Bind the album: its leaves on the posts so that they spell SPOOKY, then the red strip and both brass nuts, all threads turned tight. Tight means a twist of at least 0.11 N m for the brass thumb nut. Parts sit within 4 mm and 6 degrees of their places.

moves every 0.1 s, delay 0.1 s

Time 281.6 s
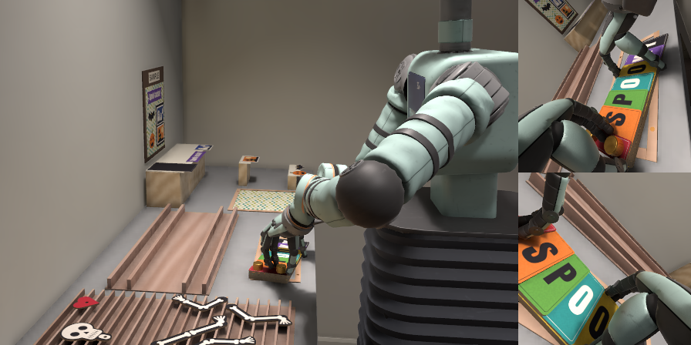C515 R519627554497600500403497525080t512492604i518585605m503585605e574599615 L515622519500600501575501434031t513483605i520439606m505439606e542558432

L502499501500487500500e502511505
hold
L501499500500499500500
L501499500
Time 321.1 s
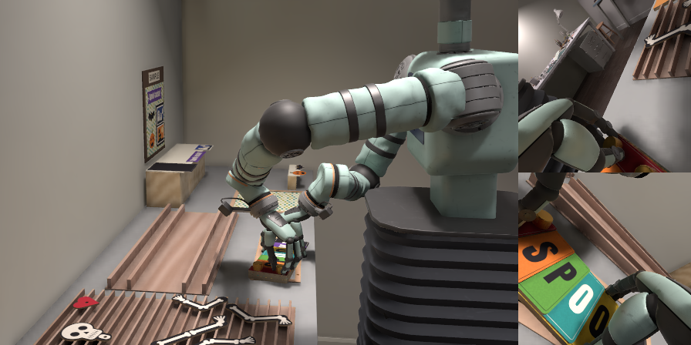C515 R519627554498600500403498525080t512493604i517586605m503586605e574599615 L515622520501600500417501555010t516472604i521450605m503450605e514542476

hold
Lt496484494i498508497m501506497
Lt501500500i500501500m500501500
Lt501501500i500499500m500499500
Lt500501500i500498500m500498500
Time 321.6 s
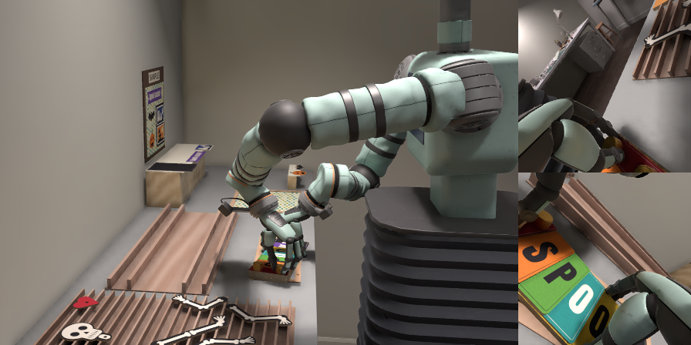C515 R519627554498600500403498525080t512493604i517586605m503586605e574599615 L515622520501600500417500555011t516473605i521449605m503450605e514542476

Lt500501500i500498500m500497500
Lt499502500i500497500m500497500
Lt498509500i500491500m500491500
Lt497511499i500488499m501492500
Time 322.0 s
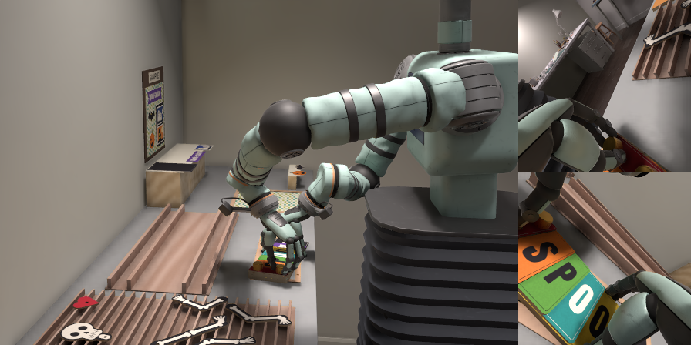C515 R519627554498600500403498525080t512493604i517586605m503586605e574599615 L515622519500600500417500556019t516476604i521445605m503444605e514542476

Lt496511499i499489499m502494500
Lt496508500i498494500
L500500500t497506500i499500501
Lt497504500i500503500
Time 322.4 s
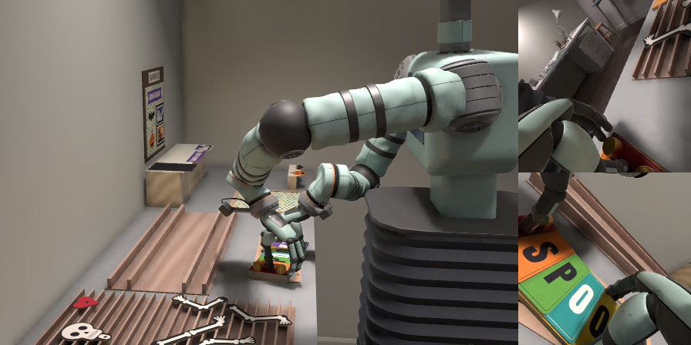C515 R519627554498600500403498525080t512493604i517586605m503586605e574599615 L515622519500600500417500556036t513485604i520435605m505438605e514542476

Lt498502500i500503500
Lt498501501i500502500
Lt499500501
L501496500499499500500t500500501i500499500
Rt502518503 L501488500499497500500t501493499i500503499m500504499
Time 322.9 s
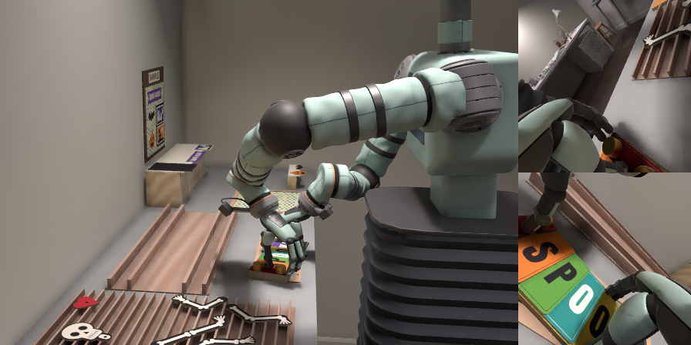C515 R519627554498600500403498525080t512493604i517586605m503586605e574599615 L515622519500600500417500556035t512486604i520438605m505438605e514542476

L498485501500494500500t502483497i499508499m500508498
L492489503500489500500t503476494i499512498m500511497
L488494504500485500500t500503501i500498501m500497501e500495501
L485497505500483500500
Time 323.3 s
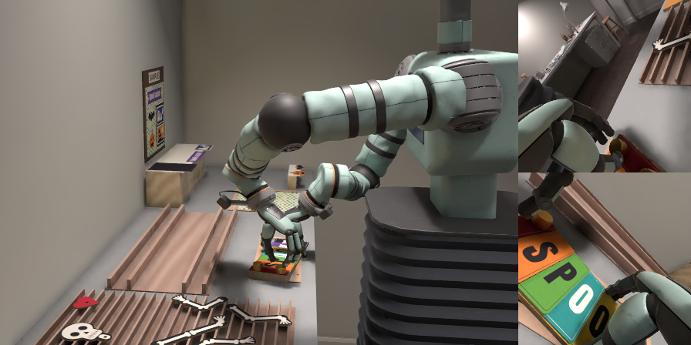C515 R519627554498600500403498525080t513493604i517586605m503586605e574599615 L514618520500600499412500547013t513471602i519445604m505446603e514538475

L484498505500482500500
L485499505500482500500
L486501504500484500500
L490504503500487500500
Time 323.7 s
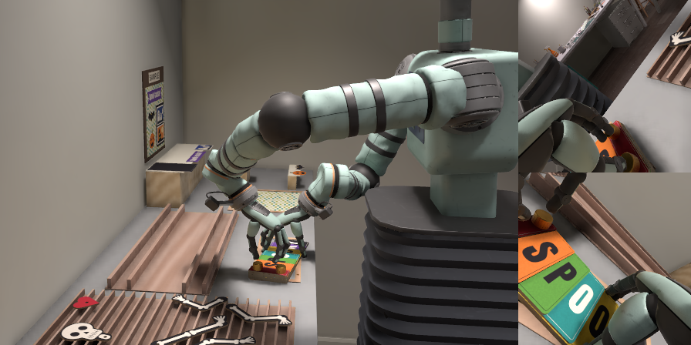C515 R519627554498600500403498524080t513493604i517586605m503586605e574599615 L506617522500600499402501519029t512482604i520440605m505439605e514539476

L494507502500490501500
L498511501500494501500
L500510500500497500500
hold
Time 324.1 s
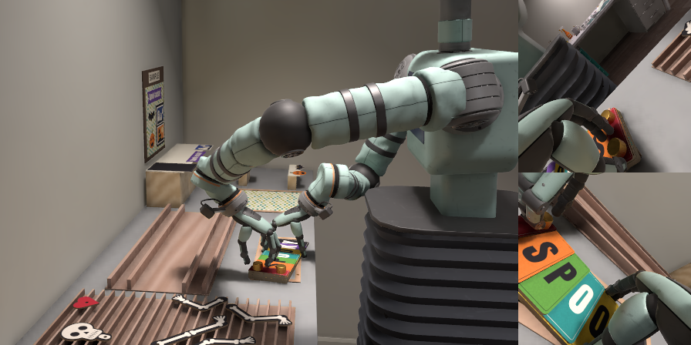C515 R519627554498600500403498524080t513493604i517586605m503586605e574599615 L503621523500600499400500506030t512482604i520440605m505439605e514542476

hold
L502500499501500501500t500496500i500503500m500502500
Lt500494500i500505500m500504500
L501500499501500501500m500504500
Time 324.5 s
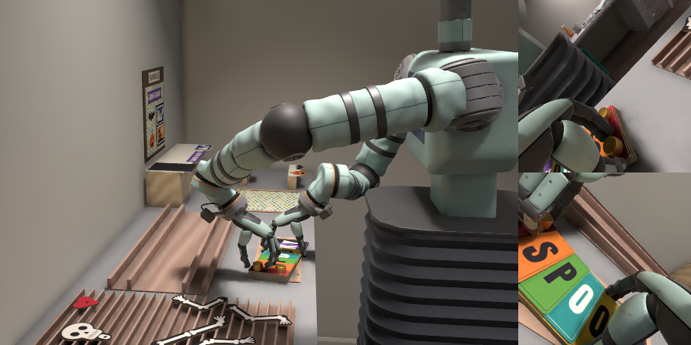C515 R519627554498600500403498524080t513493604i517586605m503586605e574599615 L503622523500600500400500505027t512480605i520441605m505440605e515543475

Lt500495500i500505500m500504500
Lt500501500i500506500m500504500
Lt500501500i500506500m500504501
Li500507499m500505500
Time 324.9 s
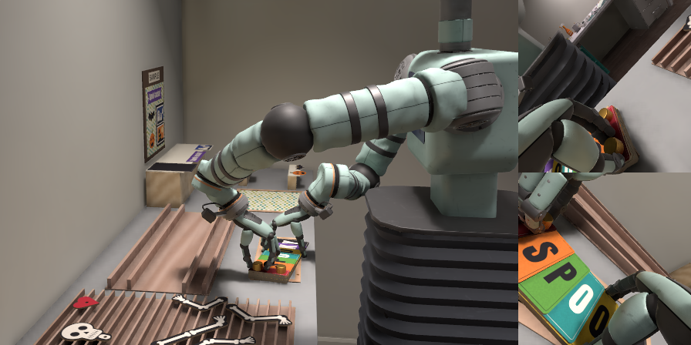C515 R519627554497600500403498524080t513493604i517586605m503586605e574599615 L503622523500600500400500505021t512478605i520444606m505445605e515543475

Li500508499m500505500
Li500507500m500506500
Li500506500m500501500
Lt500497499i499502499m500502499
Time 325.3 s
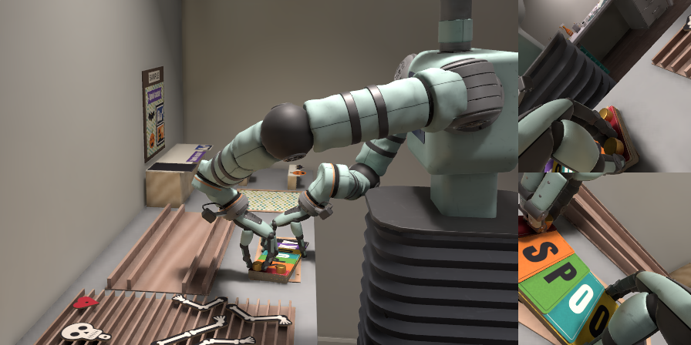C515 R519627554497600500403498524080t513493604i517586605m503586605e574599615 L504622523500600500400500505016t512479605i521450606m505450606e515543475

Lt501485496i498507497m500507496
Lt503474491i497512495m499512494
Lt504468486i497517492m499516491
L500501500500501500500t504470487
L501500500500505500500t504470487m501515492
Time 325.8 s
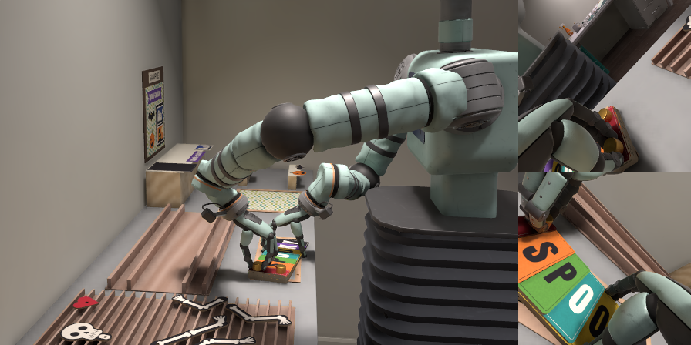C515 R519627554498600500403498524080t513493604i517586605m503586605e574599615 L503622523500600500400500505010t512475604i521451605m502454604e515543475

L501500498500510501500t505471487m503509496
L501500498500516501500i494518492m503505497
Rt500518503 L500500498500520501500t503471486i494517493
L499500497500518501500e498498512
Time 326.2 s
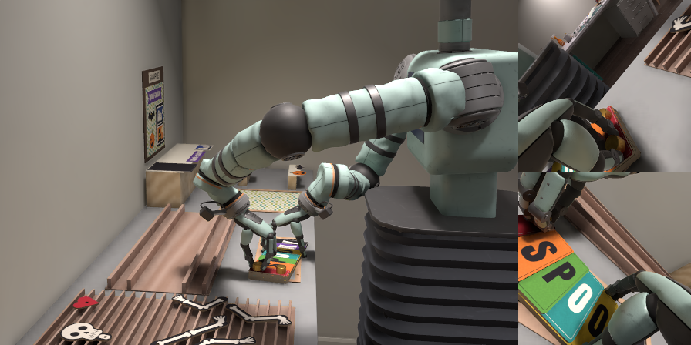C515 R519627554498600500403498524080t514493604i518586605m503586605e574599615 L504622524500600501402500519007t513474604i524450605m504458602e515543478

L499500497500514501500
Lt507474488m500505498
L499501498500502501500t511476489i499522491m500506498
Rt495518503i499486503 Lt508483492i500514495m499511495
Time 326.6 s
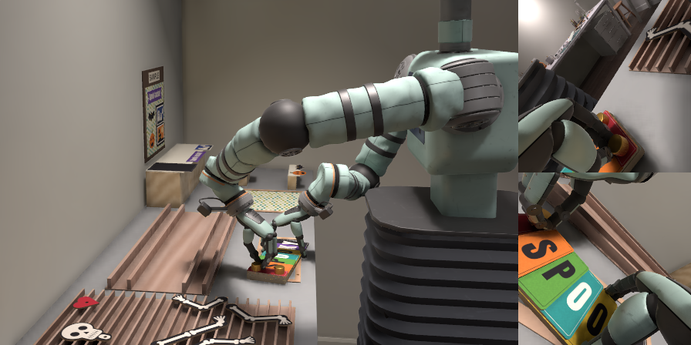C515 R519627554497600500403498524080t516493605i518586605m504586605e574599615 L504622523500600500407500538000t508461599i516455604m505457603e514542481

Lm498514493
Lt506484492
Rt493517502m501497500 L499499499t505483491i496507497m499515492
Li496507497
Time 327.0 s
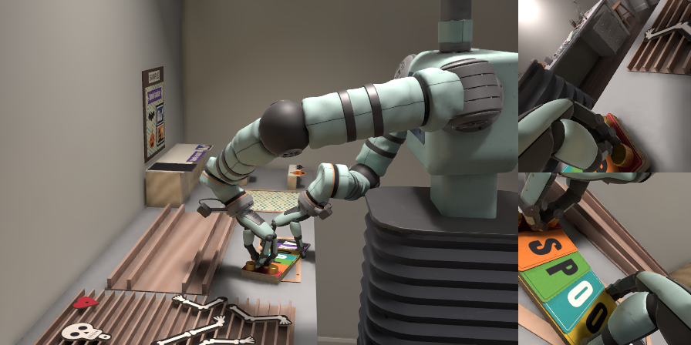C515 R519627554498600500403498525080t516494605i518588605m503586605e574599615 L504622523499600500408499538000t513458599i520463602m505457604e514542481

Rt492516502 Lt503484491i495508496m499513493
L502498501t502491495i496506497m499508496
L505497501t501497500i497504499m500504499
L505497501t500501501i497502500m500502500
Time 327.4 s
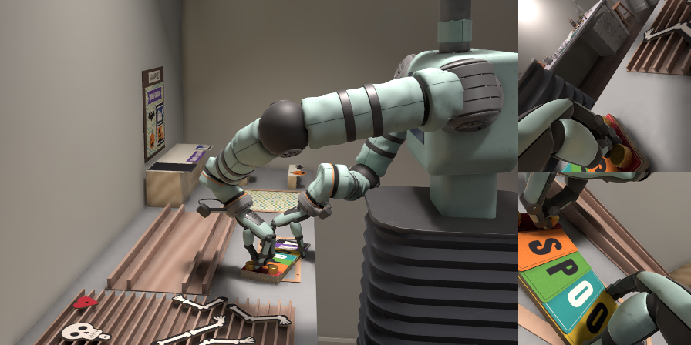C515 R519627554498600500403498525080t514494605i517587605m503586605e574599615 L504622523499600500408499538000t514456599i521461604m505462602e514542480

Ri501484503 Lt500502502m500501500
Lt500503502i498502499m499500500
R501499500500500500500 Lt500503502i499502499m500499500
Lt499504501i500502500m500499501
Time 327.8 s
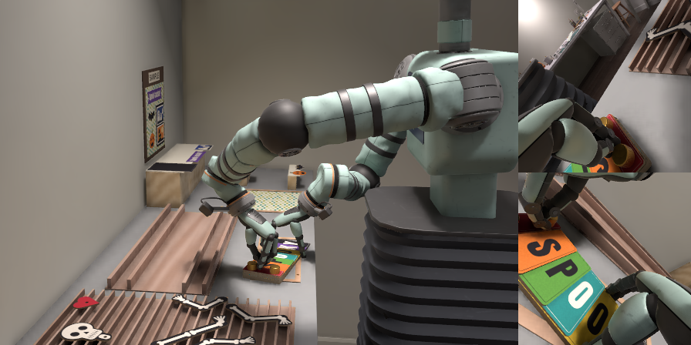C515 R519627554498600500403498525080t513494605i518587605m503586605e574599615 L505622523499600500408499538000t513457601i520460605m505463603e514542480

R501499500 Lm500499501
Lt499505500i500502499
Lt498505500m499499500
L501498500t498507502i500499500m500498501
L502495500t499507503i500499500m500498501
